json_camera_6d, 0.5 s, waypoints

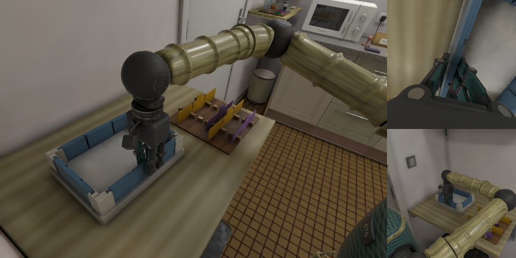R -108 82 525, -9 78 62, -81 -43 41, 20. Camera 471, 10 -77 -63
{"arm": {"position": [-0.108, 0.082, 0.525], "rotation": [-0.582, 0.466, -0.666, -0.807, -0.426, 0.408], "gripper": 0.020}}

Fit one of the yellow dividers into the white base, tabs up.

{"arm": {"position": [-0.089, 0.033, 0.503], "rotation": [-0.589, 0.461, -0.663, -0.802, -0.431, 0.413], "gripper": 0.016}}
